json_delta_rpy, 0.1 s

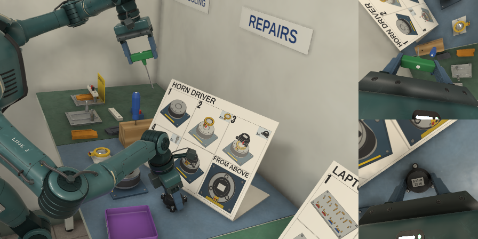R 563 -188 18, 34 6 -94, 22 -98 1, 63. L 511 149 337, 34 -6 -94, -87 36 -34, 75. Base. Camera 293 -1089 707, 25 87 -42, 97 -24 9

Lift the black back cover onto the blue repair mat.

{"right": {"grip": 0.48}, "left": {"grip": 0.60}}
